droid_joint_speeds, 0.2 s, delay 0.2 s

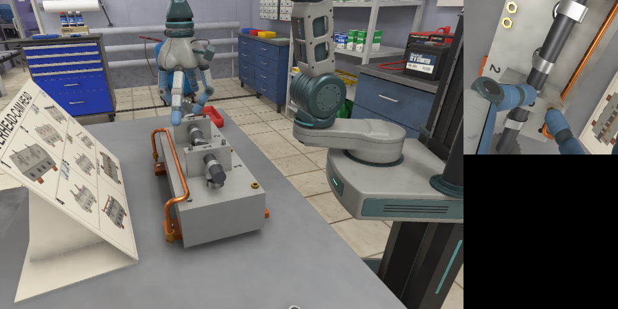R joints 10 -30 4 94 2 82 16, 547 88 194, 1 0 -100, 100 4 1, 20, tips 0 -20 158, 124 0 138, 0 20 158, -124 0 138. Torso joints 546. Base. Camera 386 738 413, 8 -88 -47, -100 -8 -3

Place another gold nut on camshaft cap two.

[-0.02, -0.28, -0.43, 0.45, -0.02, -0.02, -0.23, 0.87, 0.000, 0.000, 0.000, 0.000, 0.000, 0.000, 0.000, 0.000, 0.000, 0.000, 0.000, 0.000, 0.000, 0.000, 0.000, 0.00]
